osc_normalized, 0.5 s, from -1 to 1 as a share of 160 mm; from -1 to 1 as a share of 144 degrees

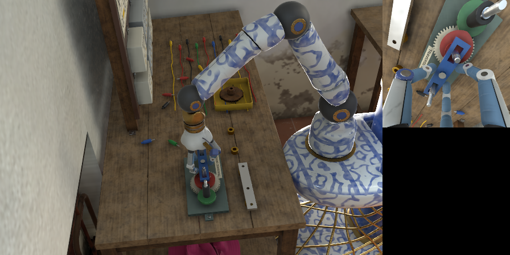R 496 28 69, -3 0 -100, 99 -12 -3, 42, tips 0 -30 147, 25 15 146, -24 15 146. Base. Camera 605 931 1037, -8 -74 -67, -98 18 -8

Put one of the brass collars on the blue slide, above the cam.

[-0.006, -0.005, 0.300, 0.000, 0.000, 0.000, 0.40, 0.000, 0.012, 0.000, 0.000, 0.000, 0.000, 0.001, -0.002, -0.001, 0.000, 0.000, 0.000]
